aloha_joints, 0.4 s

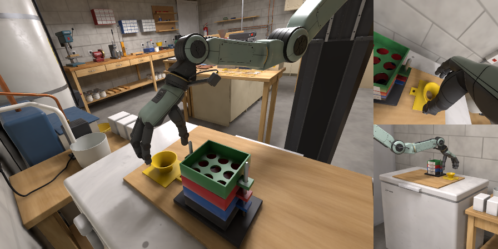R joints 33 46 55 6 -65 -9, 754 -388 103, 0 1 -100, 91 -41 -1, 96, tips 20 -1 149, 27 115 150, 5 114 150, -16 115 145. Torso joints 697. Camera 1037 -111 373, -72 -51 -46, -53 84 -10
[0.571, 0.799, 0.965, 0.101, -1.133, -0.156, 0.84, 0.020, -0.001, 0.149, 0.027, 0.115, 0.150, 0.005, 0.114, 0.150, -0.016, 0.115, 0.145, 0.697]

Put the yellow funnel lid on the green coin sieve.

[0.589, 0.810, 0.891, 0.096, -1.062, -0.156, 0.84, 0.020, -0.002, 0.148, 0.027, 0.114, 0.150, 0.005, 0.114, 0.150, -0.016, 0.115, 0.145, 0.697]
